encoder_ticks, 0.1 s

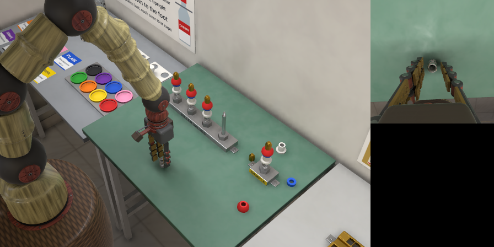R joints 3 6 44 109 0 21 -3, 441 -23 41, 0 0 -100, -1 -100 0, 37. Torso joints 273. Base. Camera -88 -809 1203, 43 53 -73, 76 -65 -3
2085,2113,2549,3287,2047,2289,2019,37,273,0,0,2048

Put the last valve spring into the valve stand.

2086,2120,2557,3285,2048,2275,2018,0,274,0,0,2048
